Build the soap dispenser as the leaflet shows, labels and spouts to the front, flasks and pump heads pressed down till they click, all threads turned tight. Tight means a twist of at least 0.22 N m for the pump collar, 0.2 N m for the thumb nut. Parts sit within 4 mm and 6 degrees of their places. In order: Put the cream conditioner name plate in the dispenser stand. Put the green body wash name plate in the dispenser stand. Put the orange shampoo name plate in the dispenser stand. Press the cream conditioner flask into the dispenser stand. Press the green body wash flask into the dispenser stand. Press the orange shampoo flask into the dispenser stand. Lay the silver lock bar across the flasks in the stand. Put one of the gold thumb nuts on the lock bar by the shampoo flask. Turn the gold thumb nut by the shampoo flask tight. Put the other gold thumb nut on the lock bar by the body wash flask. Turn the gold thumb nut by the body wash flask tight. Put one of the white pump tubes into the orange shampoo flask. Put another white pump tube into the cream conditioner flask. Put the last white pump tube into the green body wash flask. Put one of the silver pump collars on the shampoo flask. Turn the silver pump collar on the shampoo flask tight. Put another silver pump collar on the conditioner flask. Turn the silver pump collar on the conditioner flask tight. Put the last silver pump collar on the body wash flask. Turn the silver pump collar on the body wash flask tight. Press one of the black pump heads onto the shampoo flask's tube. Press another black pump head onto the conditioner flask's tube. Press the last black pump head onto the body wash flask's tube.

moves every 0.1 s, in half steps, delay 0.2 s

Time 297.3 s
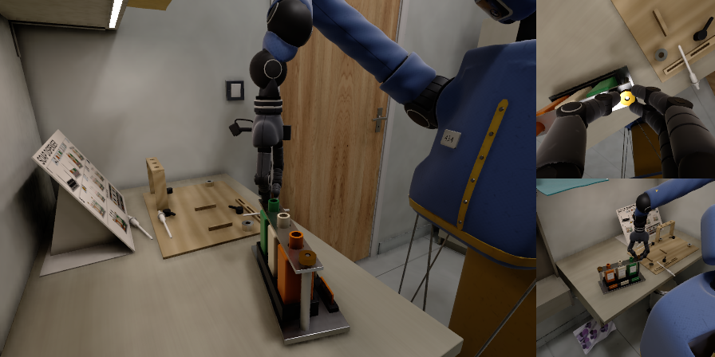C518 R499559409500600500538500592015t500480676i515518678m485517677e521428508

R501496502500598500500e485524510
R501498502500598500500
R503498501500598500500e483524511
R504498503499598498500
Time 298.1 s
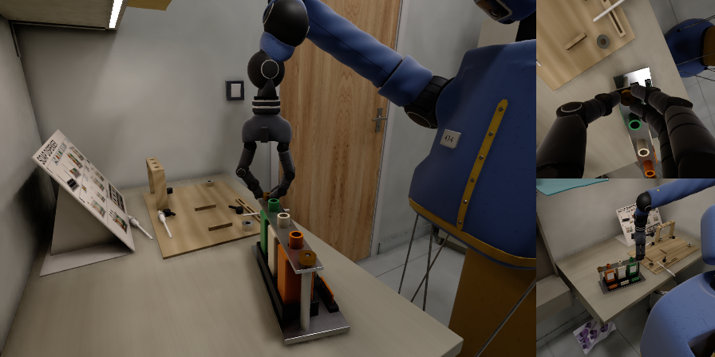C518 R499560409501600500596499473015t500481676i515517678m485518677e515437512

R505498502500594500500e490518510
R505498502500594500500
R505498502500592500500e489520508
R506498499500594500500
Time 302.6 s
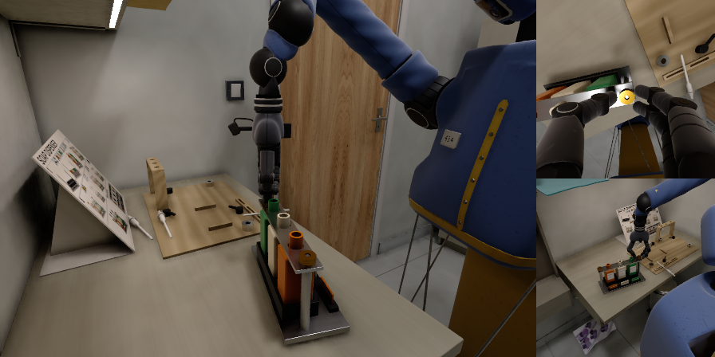C518 R499559409500600501486499599027t500475677i515524678m485524678e529417502

R503500501500402500500e517482489
R503500501500404500500
R504500500500404500500e518482486
R503498501500414500500
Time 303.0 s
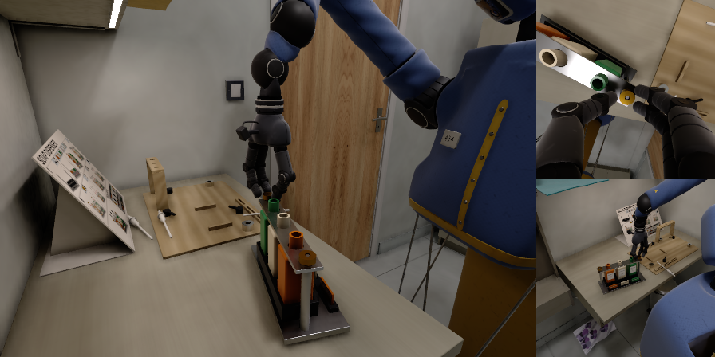C518 R500559409500600500423499564027t500475677i515524678m485524678e533413499

R504498500500452500500
R503498501500486500500
R502498499
hold
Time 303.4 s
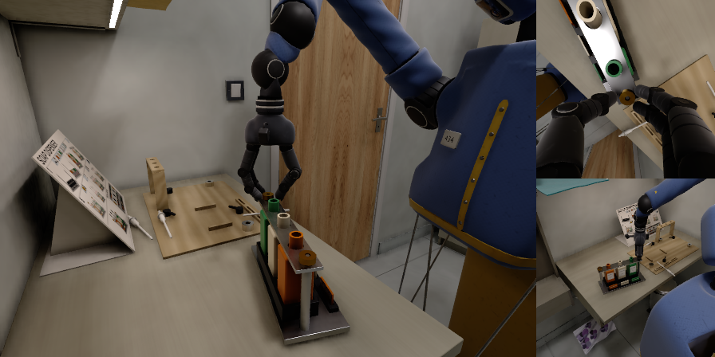C518 R500560409500600500402500520027t500475677i515524678m485524678e536411497

Rt500505500i500494500m500495500
R504498498500502500500e488510507
R504498498500504500500t500505500i500494500m500495500e482518512
R502498499500508500500t500505500i500499499m500495500e479524516
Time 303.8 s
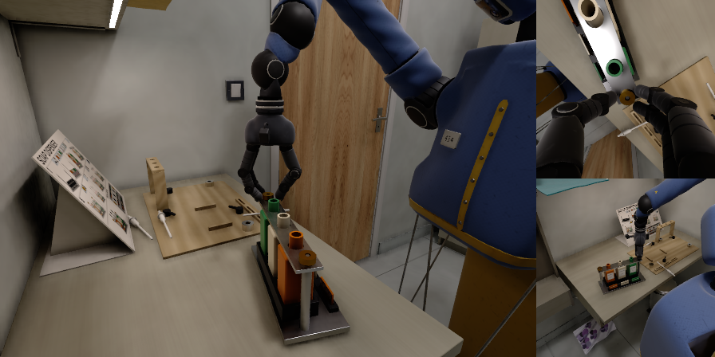C518 R500560409500600500402500521022t500477677i515522679m485522678e535411498

R502498499501512502500t500502500i500498499m500498500e481524515
R504498498501518502500t500503499i500496499m500498499
R503498496500530500500t500506497i500493498m500497498
R501498497500550500500m500496498
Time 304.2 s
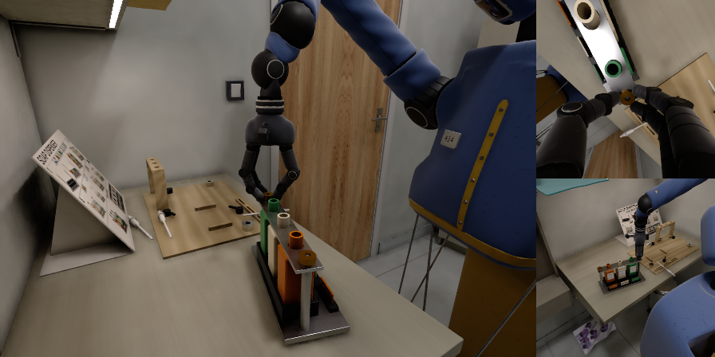C518 R500560409499600500404499528017t500480677i515520678m485518678e532415501

R501498497500570500500t500506498i500493498m500495498e481518508
R501498497500586500500t500507498i500493498
R501498497500594500500t500508498i500492498m500495499e479524511
R501498497500596500500t500509497m500494499
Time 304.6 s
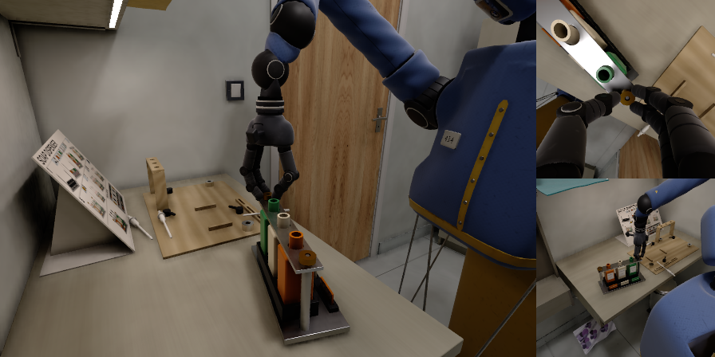C518 R500560409499600500424500565015t500480676i515519678m485518678e528418503

R501498497500596500500e479526511
R499498498500598500500m500495498
R499498498500598500500e481526510
R500498500500596500500
